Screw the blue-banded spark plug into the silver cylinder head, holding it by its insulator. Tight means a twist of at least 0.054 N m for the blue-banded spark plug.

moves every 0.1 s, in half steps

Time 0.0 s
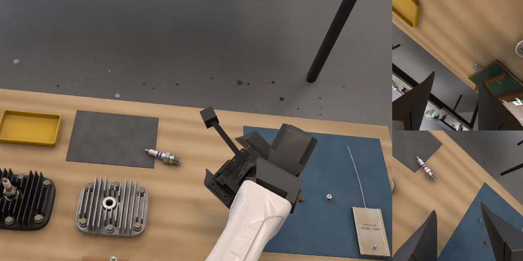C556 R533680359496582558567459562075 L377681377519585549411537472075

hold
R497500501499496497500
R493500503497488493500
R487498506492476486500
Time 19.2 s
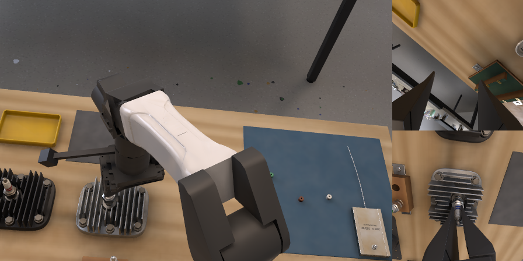C556 R481693345498600500482500598011 L377681377519585549411537472075

R503498502501534498500
R503498502
hold
R503498502501494498510
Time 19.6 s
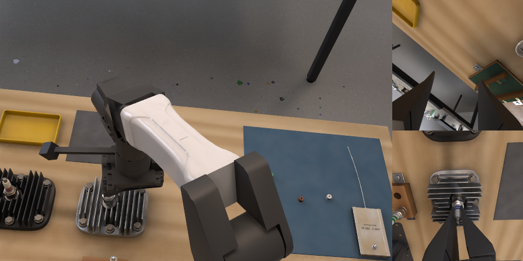C556 R481693345498600500489500599012 L377681377519585549411537472075

R502498501501460498500
R502498501501420498500
R502500501503388499500
R502500501503370499500
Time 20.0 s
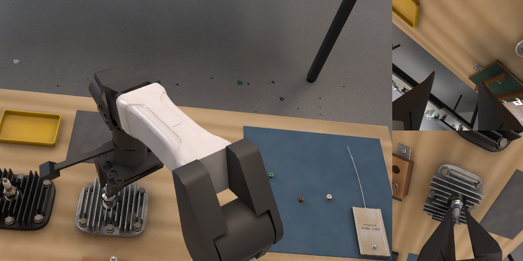C556 R481693345498600500440499580021 L377681377519585549411537472075

R503502499503366499500
R503502499501364498500
R501502498501362498500
R500500500503360499500
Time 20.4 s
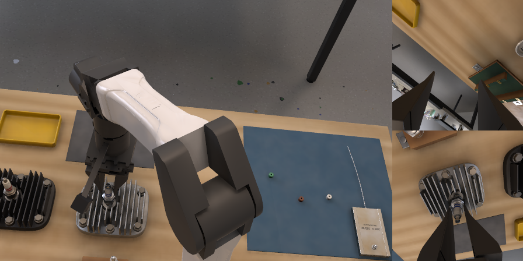C556 R481693345499600500400499504021 L377681377519585549411537472075

R503500499503364499500
R503500499503362499500
R503500499501362498500
R502500501501362498500
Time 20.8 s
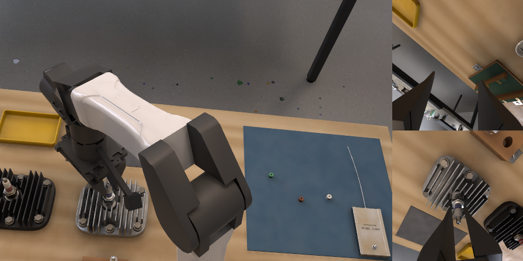C556 R481693345499600500426499433021 L377681377519585549411537472075

R502498501501362498500
R502498501503362499500
R502498501503364499500
R502500501503362499500
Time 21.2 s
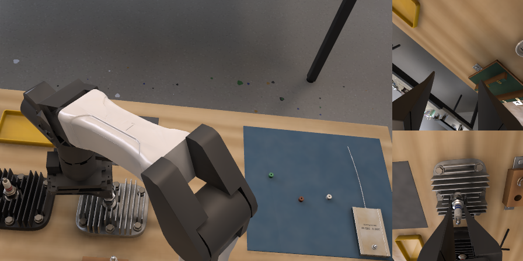C556 R482692345499600500518501402021 L377681377519585549411537472075

R501502503501362498500
R501502503500364500500
R499502502502372501500
R497500501502392501488
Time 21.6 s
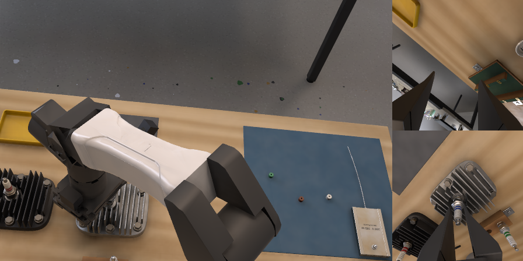C556 R482693345499600500586501448017 L377681377519585549411537472075

R498500499500466500500
R498500499500544500500
R500500500500604500500
R500500500500628500497
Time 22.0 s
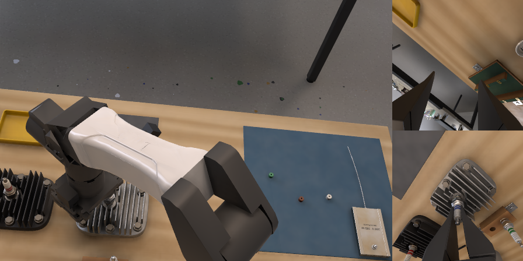C556 R482693345499600500575501434011 L377681377520585549411537472075

R498500499500636500500
R497500498499638502500
R497500498499640502500
R497500501499638502500
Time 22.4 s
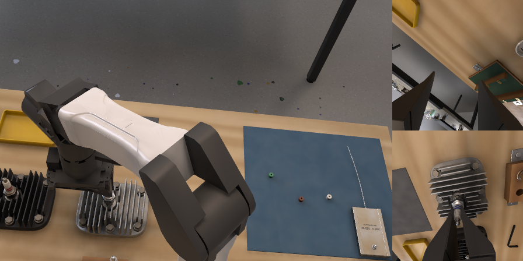C556 R482693345499600500484500401011 L377681377519585549411537472075

R497500501499636502500
R498500503499638502500
R498500503498636499500
R500500504498636499500
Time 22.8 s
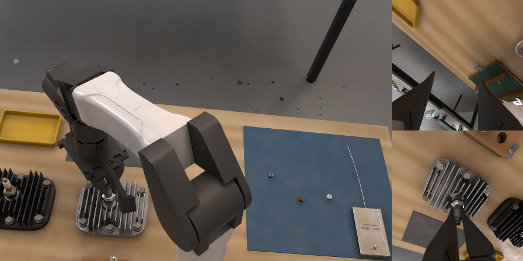C556 R482693344499600499413499450011 L377681377519585549411537472075

R500498504500638500500
R500498504500636500500
R501498505500638500500
R501498505500636500500
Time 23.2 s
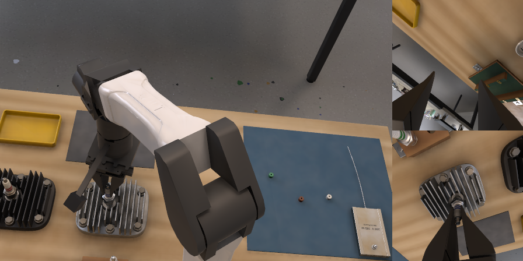C556 R481693345499600499407499537011 L377681377519585549411537472075

R501498505500636500500
R502498504501634498500
R502498504501628498500
R503498502500614500500
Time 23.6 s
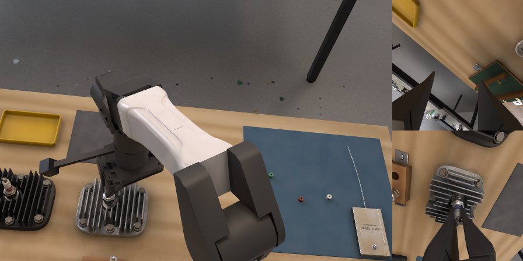C556 R481693345499600500466500594011 L377681377519585549411537472075

R503498502500576500500
hold
hold
hold
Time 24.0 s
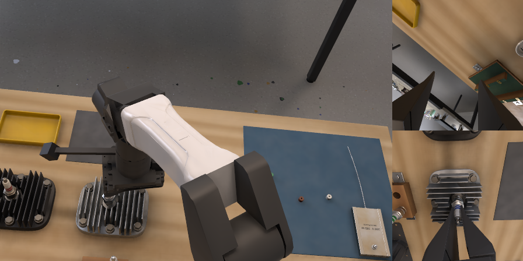C556 R481693345498600500489500599011 L377681377519585549411537472075

R502498501501462498510
R502496501503418499500
R503498499503384499500
R503500499501370498500
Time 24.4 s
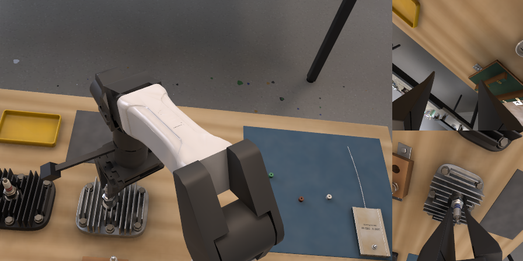C556 R481693345498600500439499580021 L377681377519585549411537472075

R501500498501366498500
R500500500501364498500
R501500498503362499500
R503500499503362499500
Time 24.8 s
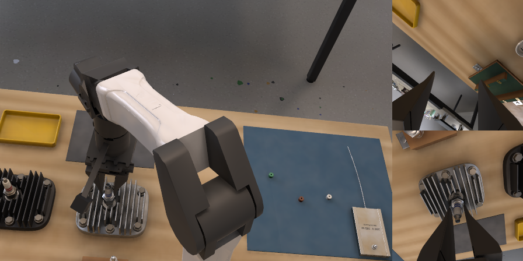C556 R481693345499600500400499504021 L377681377519585549411537472075

R503500499503362499500
R502500501501362498500
R503502502501362498500
R503502502501362498500
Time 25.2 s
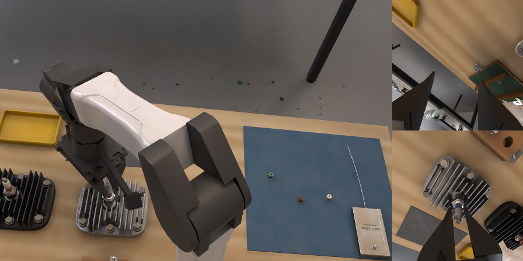C556 R482693345499600500434499425021 L377681377519585549411537472075

R502502501503362499500
R500500500502362501500
R501500498502362501500
R501500498503362499500
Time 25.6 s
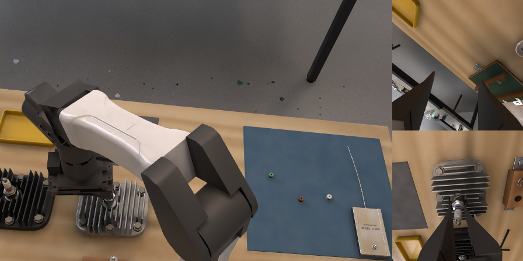C556 R482693345498600500506500400021 L377681377519585549411537472075

R502500501503362499500
R499500502503364499500
R499500502503372499500
R499500502500394500488
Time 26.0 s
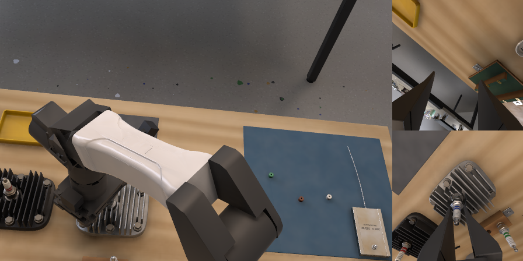C556 R482693345499600500586501449021 L377681377519585549411537472075

R497500501500466500500
R500500500500546500500
R501500498500604500500
R501500498498628499500
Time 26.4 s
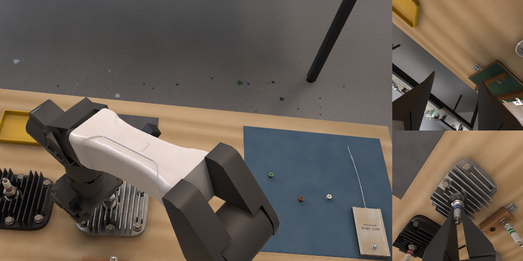C556 R482693345499600500567501426011 L377681377519585549411537472075

R501500498498638499497
R499500497497638501500
R498500499497638501500
R497500501497636501500
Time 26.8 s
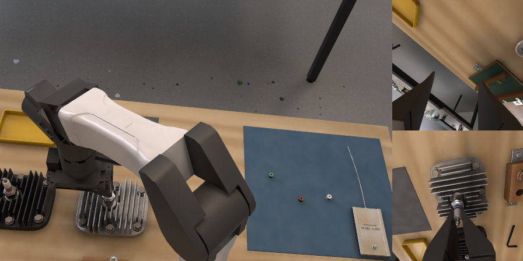C556 R482693345499600500485500401011 L377681377519585549411537472075

R499500502498638499500
R499500502500640500500
R499500502500640500500
R499500502500636500500
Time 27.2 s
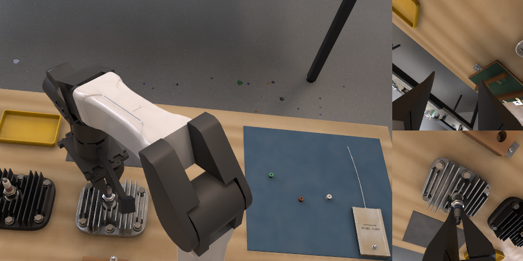C556 R481693345499600500413499451011 L377681377519585549411537472075

R498500503497636501500
R498500503497638501500
R501498503498636499500
R501498503500638500500
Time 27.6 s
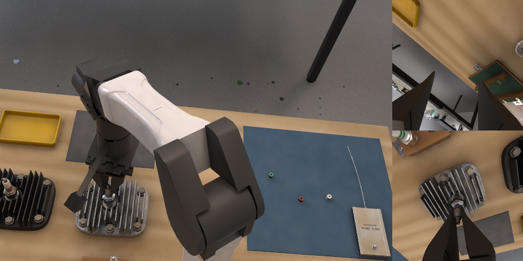C556 R481693345499600499407499537011 L377681377519585549411537472075

R500498504500638500500
R500498504500634500500
R501498503500630500500
R501498503500614500500
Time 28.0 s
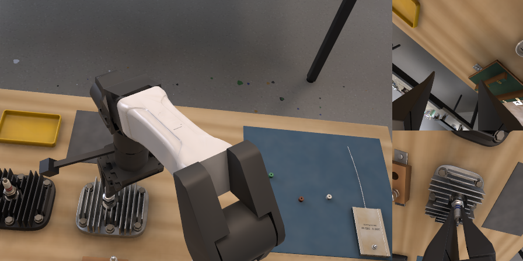C556 R481693345499600500467500594011 L377681377519585549411537472075

R501498503500574500500
R501498503502536501500
hold
hold
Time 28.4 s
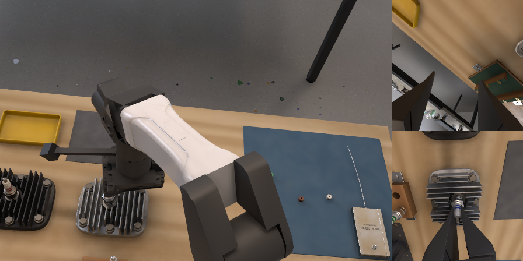C556 R481693345499600500490500599011 L377681377519585549411537472075

R501498503500460500510
R499498502502418501500
R500498500502382501500
R501498498503370499500
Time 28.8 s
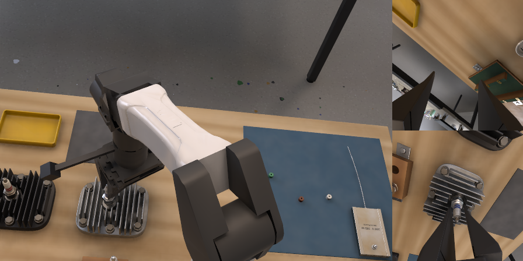C556 R481693345499600500440499580021 L377681377519585549411537472075

R500498500503364499500
R500500500501364498500
R500500500501364498500
R501500498501364498500
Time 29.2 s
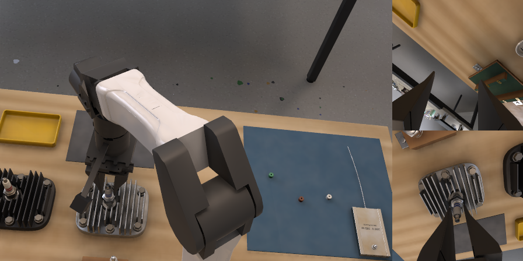C556 R481693345498600500401498516021 L377681377519585549411537472075

R503502499502362501500
R502502501502362501500
R502502501501362498500
R500500500503362499500
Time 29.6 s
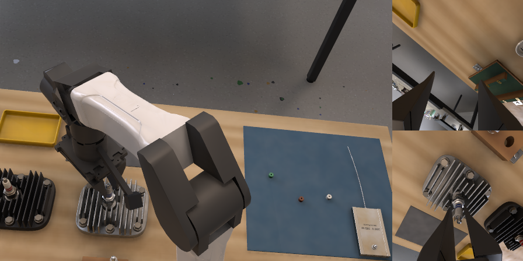C556 R481693345499600500434499424021 L377681377519585549411537472075

R500500500503362499500
R503500499503362499500
R503500502501362498500
R502500501501364498500
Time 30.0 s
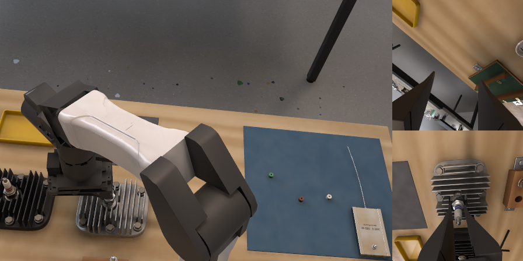C556 R482693345499600500518500402021 L377681377519585549411537472075

R502500501502364501500
R502500501502364501500
R500500500503372499500
R497500501503392499488
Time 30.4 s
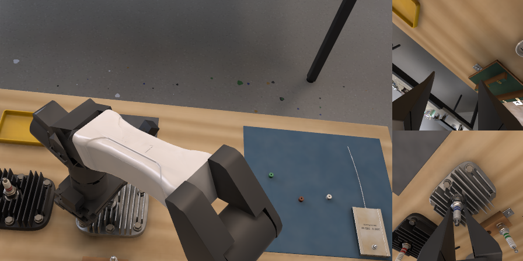C556 R482693345499600500586501449021 L377681377519585549411537472075

R497500501500468500500
R498498499500546500500
R501498498498604499500
R501500498498626499500
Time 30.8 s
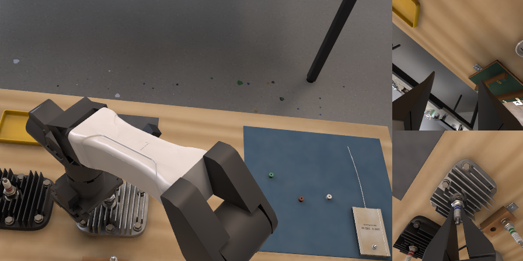C556 R482693345499600500574501433011 L377681377520585549411537472075

R501500498500634500497
R498500499500638500500
R498500499499640502500
R497500501497640501500
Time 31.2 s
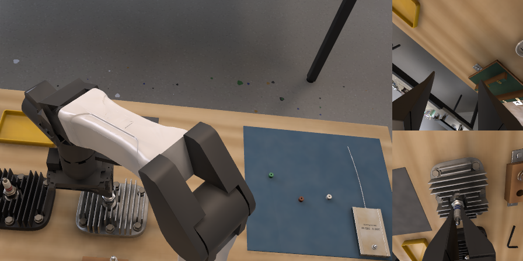C556 R482693345499600500485500401011 L377681377519585549411537472075

R497500501497638501500
R496498502500638500500
R498498503500638500500
R498498503500638500500
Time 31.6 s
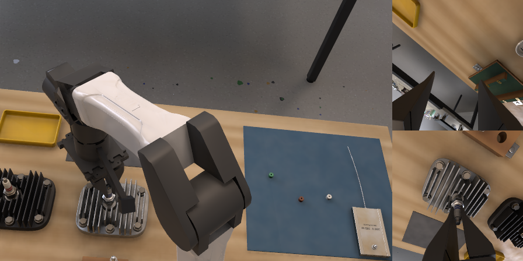C556 R482693344499600499413499451011 L377681377519585549411537472075

R498500503500636500500
R500500504500636500500
R500500504500638500500
R501498505500636500500
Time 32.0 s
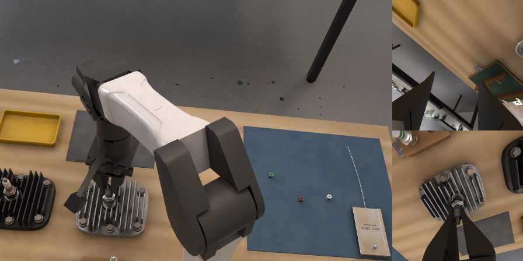C556 R481693345499600500403499526011 L377681377519585549411537472075

R501498505500638500500
R502498504500636500500
R502498504500630500500
R501498503500614500500
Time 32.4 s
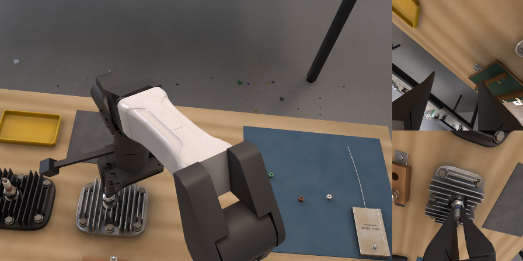C556 R481694345499600500458500591011 L377681377519585549411537472075

R502498501500574500500
hold
R502498501501510498500
hold
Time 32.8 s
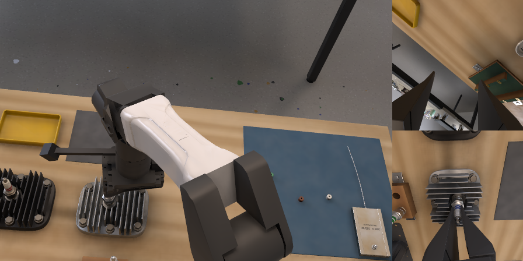C556 R481694345499600500489500599011 L377681377519585549411537472075

hold
R502498501502460501510
R502498501503418499500
R500498500503384499500
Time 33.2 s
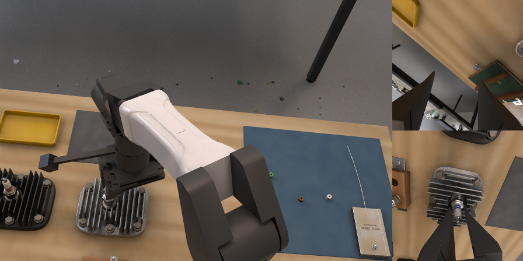C556 R481693345498600500467499594021 L377681377519585549411537472075

R501500498501370498500
R503500499501364498500
R503500499501364498500
R502500501502362501500
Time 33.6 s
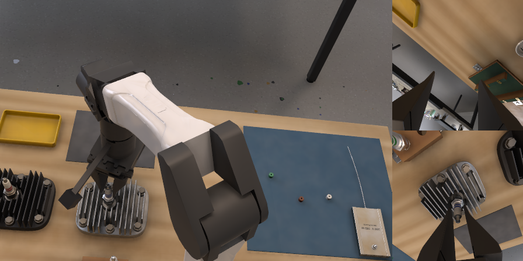C556 R481693345499600500404499526021 L377681377519585549411537472075

R500500500502362501500
R500500500503362499500
R500500500501364498500
R502500501501362498500
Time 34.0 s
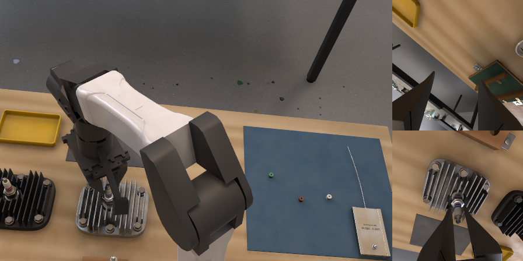C556 R481693345499600500413499450021 L377681377519585549411537472075

R504502500501362498500
R502500501503362499500
R502500501502362501500
R501500503502364501500
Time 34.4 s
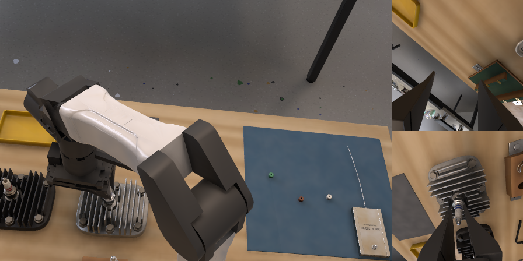C556 R482693345498600500496500400021 L377681377519585549411537472075

R499500502503362499500
R499500502503364499500
R502500501503364499500
R502500501503370499500
